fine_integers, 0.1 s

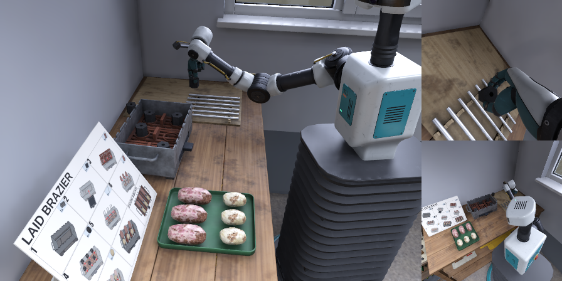R 523 -552 938, -2 14 -99, 14 -98 -14, 35, tips 15 22 124, 23 72 125, 6 71 125, -10 42 56, -22 42 51. Base. Camera 633 838 1561, -12 -82 -57, -99 12 3
52308,-55209,93789,-29912,-2121,187,3506,1522,2155,12424,2332,7180,12546,609,7143,12536,-1002,4199,5622,-2201,4217,5094,0,0,0

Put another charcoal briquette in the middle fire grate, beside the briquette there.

55717,-50332,95686,-29612,-4713,376,2048,1592,3213,12223,2275,6586,12441,643,6578,12416,-1013,4219,5611,-2168,4218,5080,-3,-14,2
